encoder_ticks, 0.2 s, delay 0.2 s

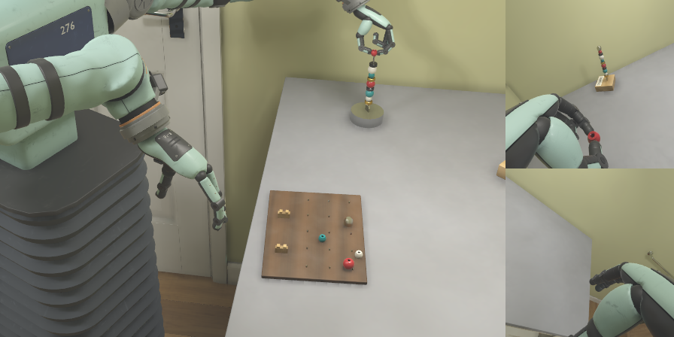R joints 100 66 -79 118 -135 90 -129, 483 -144 308, 0 0 -100, 100 0 0, 81, tips 13 -10 103, 18 89 104, 3 90 105. L joints -4 71 25 78 108 -74 30, 415 617 187, 18 -40 -90, -91 -42 0, 4, tips 15 -26 90, 16 -48 91, 6 -38 53. Torso joints 317. Base. Camera 923 -671 875, -44 67 -60, 84 55 0
3189,2805,1145,3386,511,3070,580,81,13,-10,103,18,89,104,3,90,105,2002,2853,2328,2934,3279,1211,2389,4,15,-26,90,16,-48,91,6,-38,53,317,0,0,2048

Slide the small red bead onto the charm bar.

3189,2805,1145,3387,511,3070,580,81,13,-10,103,18,89,104,3,90,105,2024,2850,2333,2859,3314,1179,2308,0,15,-31,88,17,-44,89,6,-38,53,317,0,0,2048
